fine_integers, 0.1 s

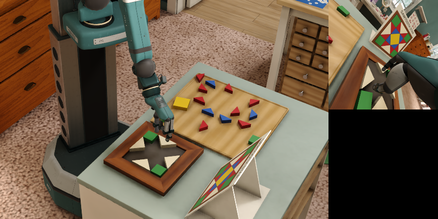R 630 -26 78, 13 -13 -98, 99 11 11, 30, tips 15 16 124, 14 78 126, 7 44 73. Base. Camera 1789 -756 1352, -64 41 -65, 51 86 4
63018,-2589,7765,19786,21933,-202,2961,1491,1610,12438,1446,7785,12590,653,4356,7347,0,0,0

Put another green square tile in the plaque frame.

57781,1176,7755,22545,21247,1472,2958,1504,1634,12440,1542,7787,12491,653,4350,7329,1,0,4
